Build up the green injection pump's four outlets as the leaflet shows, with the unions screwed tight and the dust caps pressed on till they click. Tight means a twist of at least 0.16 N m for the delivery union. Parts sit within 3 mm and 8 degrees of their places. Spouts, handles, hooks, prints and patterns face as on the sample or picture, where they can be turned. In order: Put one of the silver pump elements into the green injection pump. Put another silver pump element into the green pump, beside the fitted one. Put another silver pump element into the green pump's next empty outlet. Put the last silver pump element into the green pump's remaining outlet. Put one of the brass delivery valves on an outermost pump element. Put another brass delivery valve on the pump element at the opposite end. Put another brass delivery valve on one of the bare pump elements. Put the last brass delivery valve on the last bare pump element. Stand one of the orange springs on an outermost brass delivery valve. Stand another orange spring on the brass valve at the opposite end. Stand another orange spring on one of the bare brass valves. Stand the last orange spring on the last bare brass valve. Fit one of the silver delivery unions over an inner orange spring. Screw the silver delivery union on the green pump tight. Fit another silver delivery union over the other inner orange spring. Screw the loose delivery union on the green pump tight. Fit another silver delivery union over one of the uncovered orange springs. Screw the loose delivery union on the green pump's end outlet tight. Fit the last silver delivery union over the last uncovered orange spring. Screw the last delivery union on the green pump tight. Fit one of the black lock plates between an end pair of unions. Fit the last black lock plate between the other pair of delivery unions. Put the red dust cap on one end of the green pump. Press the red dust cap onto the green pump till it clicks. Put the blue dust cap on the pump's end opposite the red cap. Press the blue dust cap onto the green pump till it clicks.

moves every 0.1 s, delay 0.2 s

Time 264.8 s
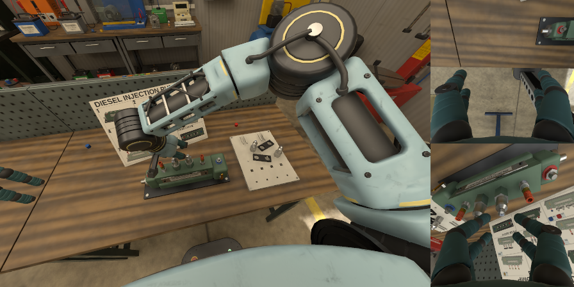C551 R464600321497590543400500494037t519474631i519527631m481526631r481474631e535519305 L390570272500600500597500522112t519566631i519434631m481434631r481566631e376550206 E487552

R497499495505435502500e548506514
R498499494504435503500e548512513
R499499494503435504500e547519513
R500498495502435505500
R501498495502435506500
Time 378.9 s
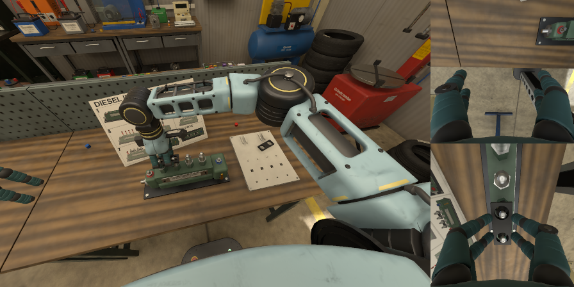C551 R458604316500600500521500402029t519477630i519522631m481523631r481477631e534540312 L390570272500600500597500522112t519566631i519434631m481434631r481566631e376549205 E487552

R500501499
hold
R501501501
R502501500
R502501499
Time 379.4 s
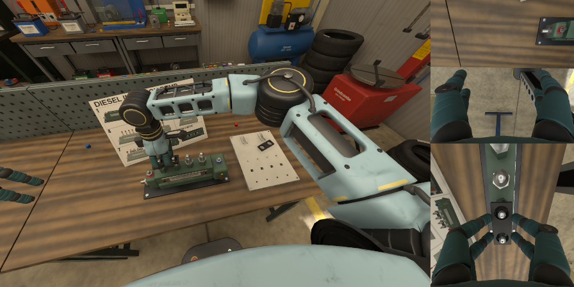C551 R457605316500600500521500402029t519477630i519522631m481523631r481477631e534540312 L390570272500600500597500522112t519566631i519434631m481434631r481566631e376549205 E487552

R502501499
hold
hold
hold
R501505499e497499499
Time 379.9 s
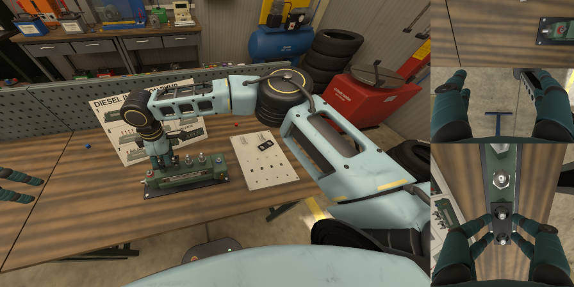C551 R458606316500600500521500402029t519477630i519522631m481523631r481477631e534541312 L390570272500600500597500522112t519566631i519434631m481434631r481566631e376549205 E487552

R502510499
R501513499
R502512499
hold
hold
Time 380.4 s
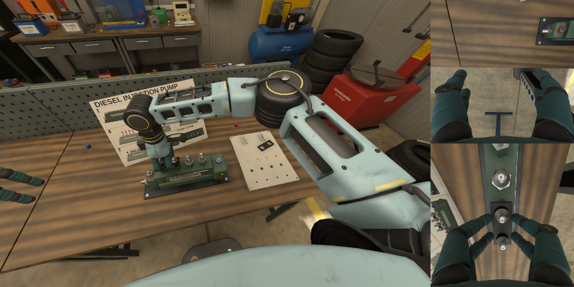C551 R458610316500600500521500402029t519477630i519522631m481523631r481477631e533542312 L390571272500600500597500522112t519566631i519434631m481434631r481566631e376549205 E487552

R501501499
hold
hold
hold
R502499499t500503500i500495499m500496499r500504499
R502498499t500501500i500501500m500501500r500501500
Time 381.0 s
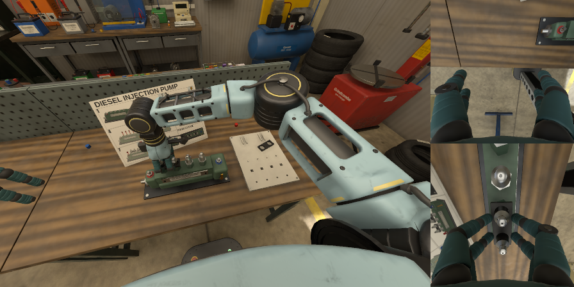C551 R458611316500600500521500402029t519477630i519522631m481523631r481477631e533542312 L390571272500600500597500522112t519566631i519434631m481434631r481566631e376549205 E487552

Rt500498500i500502500m500502500r500498500
Rt500496500i500504500m500504500r500496500
Rt500494500i500506500m500505500r500493500
R501498499m500505500
R501490499
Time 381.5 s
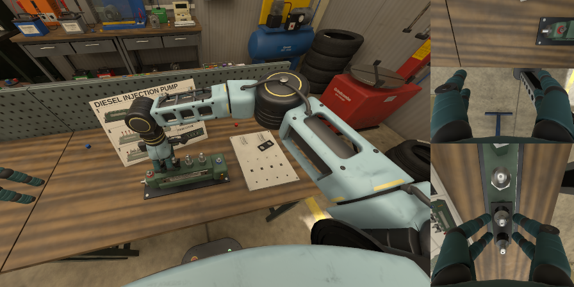C551 R458610316500600500521500402037t519473631i519526631m481527631r481473631e534542312 L390571272500600500597500522112t519566631i519434631m481434631r481566631e376549205 E487552

R501480499r500499500
R501472499
R502469499
R504472500500502500500
R508478502500505500500
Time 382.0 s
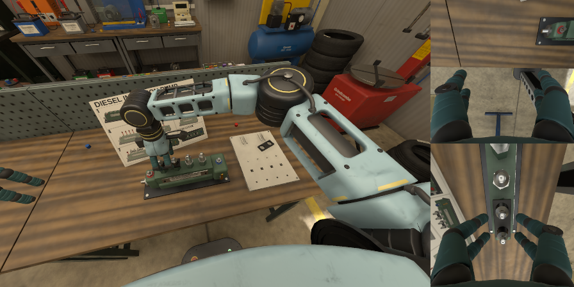C551 R458603316500600500521500402043t519470631i519529631m481530631r481470631e534539311 L390571272500600500597500522112t519566631i519434631m481434631r481566631e376549205 E487552

R517482508500513500500e513488502
R528486514500521500500
R539489520500529500500
R548492525500536500500
R555494527500541499500e547492505
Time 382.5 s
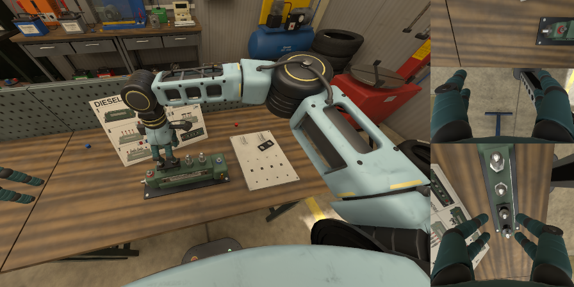C551 R465595320499600500500500400043t519470631i519530631m481530631r481470631e542534313 L390570272500600500597500522112t519566631i519434631m481434631r481566631e377549205 E487552

R559496529499543499500e549493503
R561498529499544499500e550494500
R562499529500545500500e551496497
R564500529500546499500e550498494
R565500528500546499500e549500491
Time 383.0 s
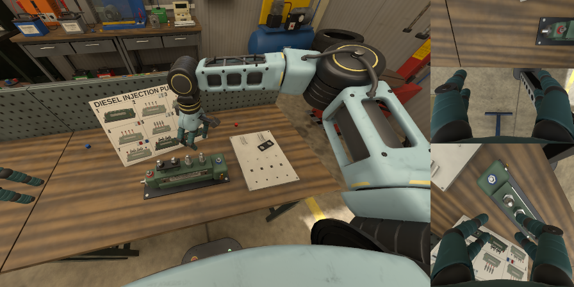C551 R488594332499600500443500418043t519470631i519530631m481530631r481470631e563532314 L390571272500600500597500522112t519566631i519434631m481434631r481566631e376550205 E487552

R566499528500546499500e547501489
R566499527500545500500e546501486
R566499526500545500500e542502485
R566500525500546500500e540503483
R567500524500546499500e535503483
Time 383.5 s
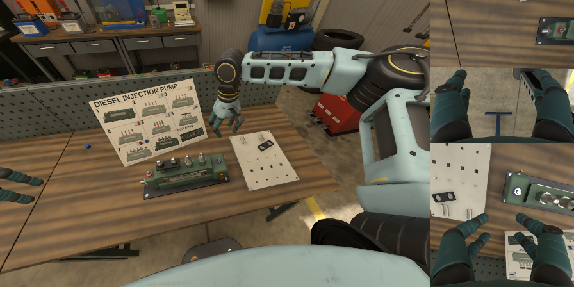C551 R515594344499600500404499471043t519470631i519530631m481530631r481470631e583532309 L390570272500600500597500522112t519566631i519434631m481434631r481566631e376550205 E487552

R567501523500546499500
R565503521500544499500
R563507520500543499500
R558512518500540499500
R554518516500537499500
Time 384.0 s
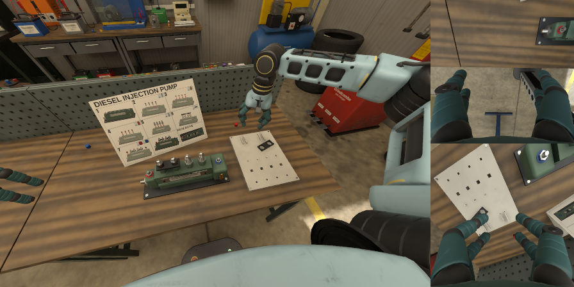C551 R542595354500600500406500535043t519470631i519530631m481530631r481470631e598534302 L390570272500600500597500522112t519566631i519434631m481434631r481566631e376550205 E487552

R547525513500533500500
R541530511500529500500e510511494
R533535508500523500500e506510497
R527538507501519499500e503509499
R520539505501514499500
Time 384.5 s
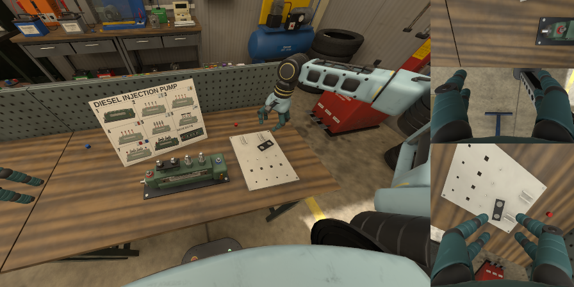C551 R561605360499600499432500574043t519470631i519530631m481530631r481470631e604539298 L390570272500600500597500522112t519566631i519434631m481434631r481566631e376550205 E487552

R516540503501511499500
R511539502501508500500
R508539501501506500500
R506537500
R504535500500502500500
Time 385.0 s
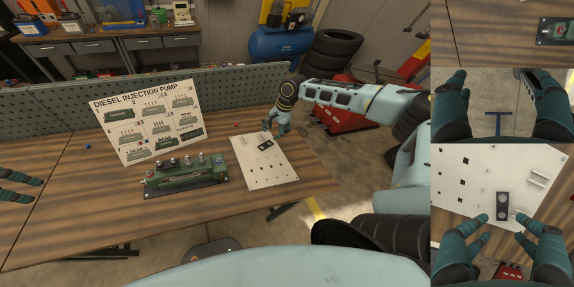C551 R567622362500600500445500584043t519470631i519530631m481530631r481470631e604544299 L390570272500600500597500522112t519566631i519434631m481434631r481566631e376550205 E487552

R502530499
R501524499
R500515499
hold
hold
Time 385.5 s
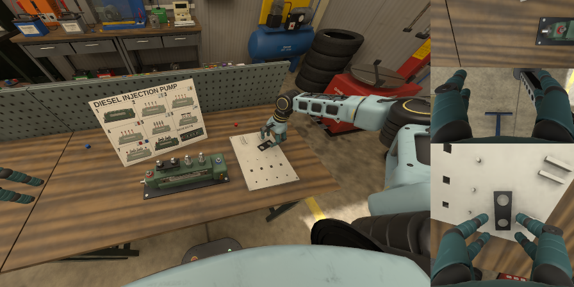C551 R568634362500600500447500585043t519470631i519530631m481530631r481470631e602549301 L390570272500600500597500522112t519566631i519434631m481434631r481566631e376549205 E487552

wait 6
R500499499
hold
hold
R494502496
R489505493
R487507491e496499504
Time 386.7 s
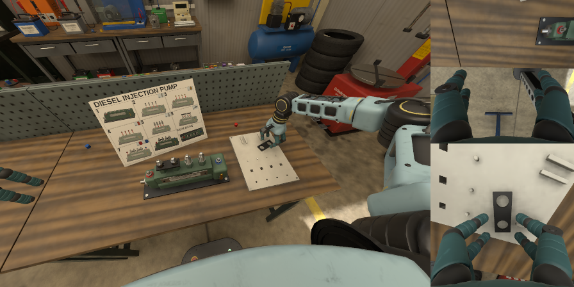C551 R568634363500600500447500585043t519470631i519530631m481530631r481470631e601549301 L390570272500600500597500522112t519566631i519434631m481434631r481566631e376549205 E487552

R488507492
R491508494
R495509496
R499507496
R502503495
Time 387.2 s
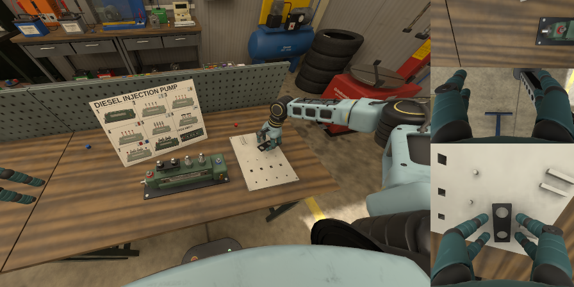C551 R563638360500600500447500585043t519470631i519530631m481530631r481470631e600550302 L390571272500600500597500522112t519566631i519434631m481434631r481566631e376550205 E487552

R505501492
R506500491500501500500
R505501492
R503503495t500505500i500495500m500495500r500505500
R501504497t500510500m500490500
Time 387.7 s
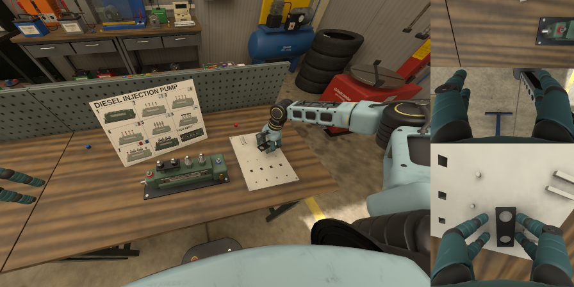C551 R564640358500600500447500585043t519470631i519530631m481530631r481470631e602550300 L390571272500600500597500522112t519566631i519434631m481434631r481566631e376550205 E487552

R501504499t500504500m500495500r500505500
Rt500504500i500495500m500495500r500505500
Rt500499500i500495500m500496500r500505500
Ri500499500r500505500
Rt500502499i500497499m500497499r500504499
